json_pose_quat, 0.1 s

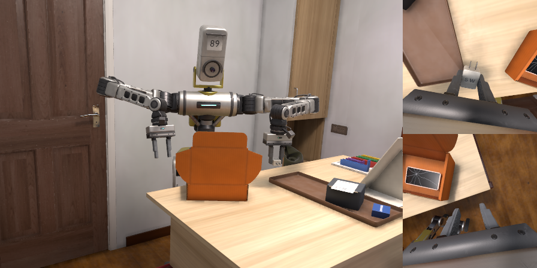R 408 -212 137, 29 12 -95, 38 -92 0, 45. L 414 264 119, -1 0 -100, 8 -100 0, 33. Base. Camera 1751 -172 507, -98 8 -20, 8 100 4
{"right": {"position": [0.408, -0.212, 0.137], "rotation": [0.030, -0.968, -0.193, -0.155], "gripper": 0.045}, "left": {"position": [0.414, 0.264, 0.119], "rotation": [0.002, -0.999, -0.040, 0.003], "gripper": 0.033}, "base": [0.000, 0.000, 0.000]}

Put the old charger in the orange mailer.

{"left": {"position": [0.446, 0.221, 0.120], "rotation": [0.000, -1.000, -0.003, -0.001], "gripper": 0.029}}
